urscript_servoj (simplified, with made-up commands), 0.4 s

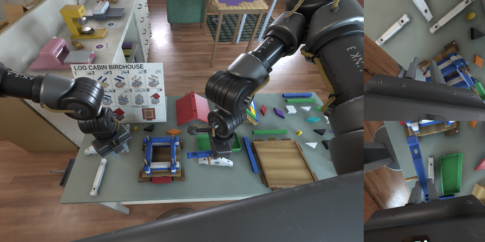R joints 105 18 -123 141 -61 -12 -58, 333 -177 168, 0 0 -100, 99 -12 0, 17. L joints 100 19 -123 120 -60 -6 36, 423 159 132, 0 -1 -100, 50 -87 1, 30. Torso joints 786. Base. Head -12 54. Camera 122 -15 692, 58 -12 -81, -21 -98 0
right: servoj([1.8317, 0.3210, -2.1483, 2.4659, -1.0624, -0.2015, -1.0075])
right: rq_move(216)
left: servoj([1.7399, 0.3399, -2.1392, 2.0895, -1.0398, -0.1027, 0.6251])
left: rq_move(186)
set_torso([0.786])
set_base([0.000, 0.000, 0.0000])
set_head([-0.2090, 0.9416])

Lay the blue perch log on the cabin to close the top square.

right: servoj([1.8790, 0.1082, -2.0244, 2.2629, -1.0561, -0.0140, -0.9119])
right: rq_move(235)
left: servoj([1.7056, 0.4856, -2.2052, 2.1491, -1.0182, -0.1950, 0.2168])
set_torso([0.784])
set_base([0.000, 0.000, -0.0001])
